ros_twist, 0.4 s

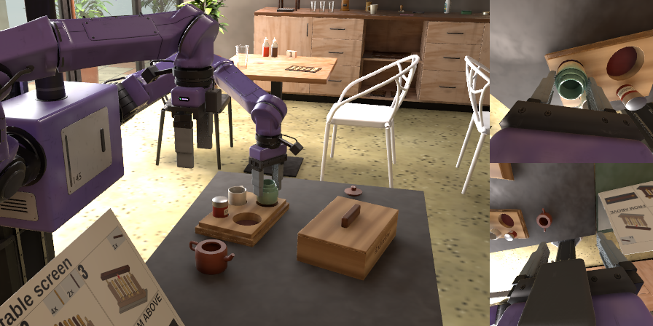R 440 -160 327, 0 0 -100, 0 -100 0, 94. L 482 286 74, 0 0 -100, -56 -83 0, 58. Base. Camera 755 -1037 657, -23 91 -36, 97 25 1

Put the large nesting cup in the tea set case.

right_twist: {linear: {x: 0.000, y: 0.000, z: 0.000}, angular: {x: 0.00, y: 0.00, z: 0.00}}
right_gripper: {position: 0.094}
left_twist: {linear: {x: -0.002, y: 0.001, z: -0.056}, angular: {x: 0.00, y: 0.00, z: 0.00}}
left_gripper: {position: 0.050}
cmd_vel: {linear: {x: 0.000, y: 0.000}, angular: {z: 0.000}}
